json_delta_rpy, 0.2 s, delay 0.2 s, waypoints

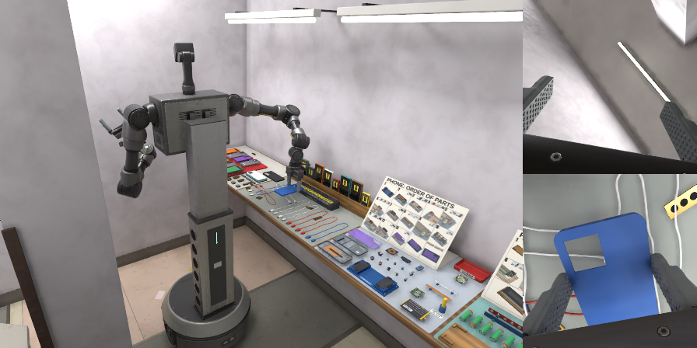R -180 -520 943, -1 0 -100, -100 2 1, 80. L 327 332 1368, 7 55 83, -52 -69 50, 110. Base. Camera -1509 671 1790, 75 -53 -40, -57 -82 2

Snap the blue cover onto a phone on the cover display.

{"right": {"position": {"x": -5.7, "y": -1.4, "z": -2.1}, "rotation": {"roll": 0.1, "pitch": -0.3, "yaw": -0.3}, "grip": 0.64}, "left": {"position": {"x": -8.6, "y": -2.6, "z": 2.6}, "rotation": {"roll": 0.3, "pitch": -0.5, "yaw": -0.1}}, "base": {"forward": 112.5, "left": 0.2, "turn_left": 0.2}}
